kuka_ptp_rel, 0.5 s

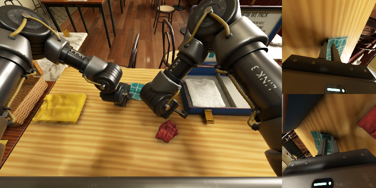R joints 105 -9 -134 125 -75 -31 152, 473 -124 22, 56 -18 -81, -78 23 -58, 13. L joints 100 10 -126 117 -52 -41 84, 531 72 22, 56 -17 -81, 78 -24 59, 14. Torso joints 649. Base. Head 0 52. Camera 125 0 558, 61 0 -79, 0 -100 0

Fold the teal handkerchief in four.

R: PTP_REL {A1 0.93, A2 8.15, A3 5.61, A4 -0.33, A5 6.93, A6 8.25, A7 -12.56}
R: GRIP(22.4)
L: PTP_REL {A1 2.03, A2 0.29, A3 2.35, A4 -2.09, A5 -2.58, A6 15.56, A7 -0.62}
L: GRIP(22.7)
